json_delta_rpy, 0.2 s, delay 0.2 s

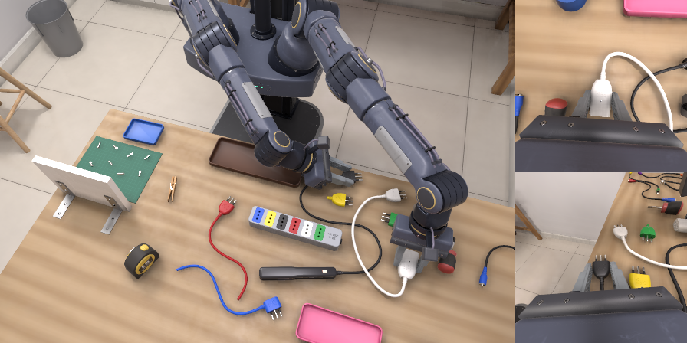R 448 421 17, -30 78 -55, 93 37 3, 33. L 621 610 18, 30 6 -95, 3 -100 -5, 37. Camera 990 441 891, -46 -23 -86, -38 93 -5

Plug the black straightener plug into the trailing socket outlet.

{"right": {"position": {"x": 1.6, "y": -0.5, "z": 25.7}, "rotation": {"roll": 1.0, "pitch": -0.2, "yaw": -2.5}, "grip": 0.22}, "left": {"position": {"x": -3.7, "y": -2.9, "z": 16.4}, "rotation": {"roll": 0.0, "pitch": -0.4, "yaw": 0.5}, "grip": 0.25}}
